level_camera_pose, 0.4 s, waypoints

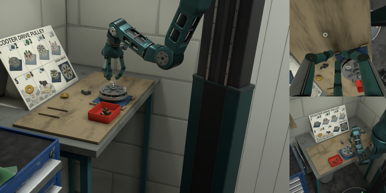R -119 502 1489, 1 100 0, 42 -1 -91, 26, tips 0 -21 153, 18 11 152, -18 11 153. Base. Camera 594, 2 37 93, 100 -6 0
R470626622501600500542499409026t500500500i500500500m500500500 B500500500

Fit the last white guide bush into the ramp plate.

R469632638500600500515500401026i501500500 B500500499
